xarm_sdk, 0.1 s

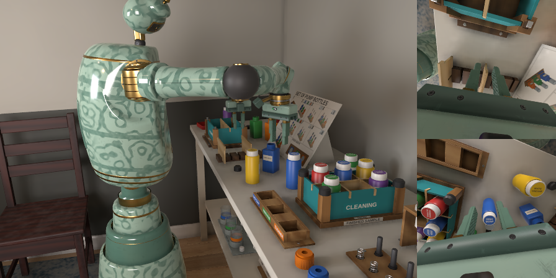R 498 -216 992, 0 0 -100, -50 86 0, 40. L 489 278 923, 0 0 -100, 100 0 0, 24. Base. Camera 79 -1315 1325, 16 95 -27, 98 -17 -4
right.set_servo_cartesian([498.2, -215.5, 991.5, 179.9, -0.3, -149.9])
right.set_gripper_position(310)
left.set_servo_cartesian([488.5, 278.4, 923.5, 179.9, -0.2, 89.8])
left.set_gripper_position(187)
base.move(0.0, 0.0, 0.0)

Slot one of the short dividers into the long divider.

right.set_servo_cartesian([498.2, -215.5, 991.4, 179.9, -0.3, -149.9])
left.set_servo_cartesian([492.6, 226.1, 917.7, 179.9, -0.2, 90.3])
base.move(-0.2, 0.1, 0.0)
